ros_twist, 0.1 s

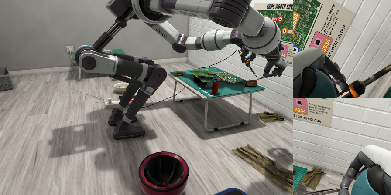R 768 -452 434, 8 37 -93, 99 -12 3, 0, tips 24 48 133, 28 65 135, 9 56 79. L 900 -102 443, 22 45 -86, -97 20 -14, 17, tips 22 -38 154, 32 -76 153, 5 -76 152. Base. Camera -276 -1387 843, 28 88 -39, 95 -31 -2

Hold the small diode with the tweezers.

right_twist: {linear: {x: 0.000, y: 0.000, z: 0.000}, angular: {x: 0.00, y: 0.00, z: 0.00}}
right_gripper: {position: 0.001}
right_thumb: {thumb_x: 0.000, thumb_y: 0.000, thumb_z: 0.000}
right_index: {index_x: 0.000, index_y: 0.000, index_z: 0.000}
right_middle: {middle_x: 0.000, middle_y: 0.000, middle_z: 0.000}
left_twist: {linear: {x: 0.000, y: 0.000, z: 0.000}, angular: {x: 0.00, y: 0.00, z: 0.00}}
left_gripper: {position: 0.002}
left_thumb: {thumb_x: 0.000, thumb_y: 0.000, thumb_z: 0.000}
left_index: {index_x: 0.000, index_y: 0.000, index_z: 0.000}
left_middle: {middle_x: 0.000, middle_y: 0.000, middle_z: 0.000}
cmd_vel: {linear: {x: 0.000, y: 0.000}, angular: {z: 0.00}}
